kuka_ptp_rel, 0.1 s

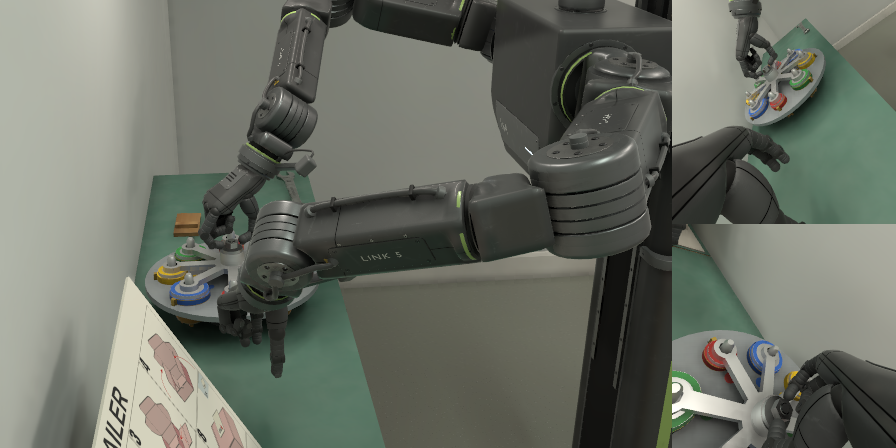R joints 105 19 -123 102 57 -47 82, 538 -1 883, 0 -1 -100, 93 36 -1, 12, tips 15 22 90, 15 57 91, 5 37 59, -8 33 53, -18 33 46. L joints 93 66 -109 94 122 -49 -58, 507 281 878, 0 0 -100, -34 94 0, 62, tips 13 -2 105, 20 -77 106, 5 -77 105, -9 -34 55, -18 -33 50. Torso joints 679. Base. Camera 539 1175 1419, -12 -91 -39, -99 13 1

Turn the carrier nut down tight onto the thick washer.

R: PTP_REL {A1 0.76, A2 0.13, A3 -1.85, A4 -2.18, A5 12.42, A6 6.52, A7 -18.85}
R: GRIP(12.6)
R: SET_middle({middle_x 0.0, middle_y -0.2, middle_z 1.5})
L: GRIP(62.5)
